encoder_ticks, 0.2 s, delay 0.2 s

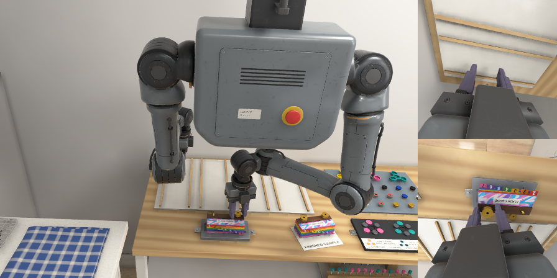R joints -12 10 -48 107 -62 -93 -85, 151 5 838, 1 0 -100, -26 97 0, 34. L joints 3 -2 4 91 -32 -94 -62, 441 220 849, 0 0 -100, -100 0 0, 47. Torso joints 558. Base. Camera -809 143 1692, 86 -2 -51, 0 -100 5
1913,2163,1500,3267,1347,991,1085,34,2082,2024,2095,3083,1688,973,1340,47,558,0,0,2048

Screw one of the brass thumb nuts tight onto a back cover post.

1908,2137,1528,3249,1252,980,656,14,2082,2024,2095,3082,1688,974,1340,47,558,0,0,2048
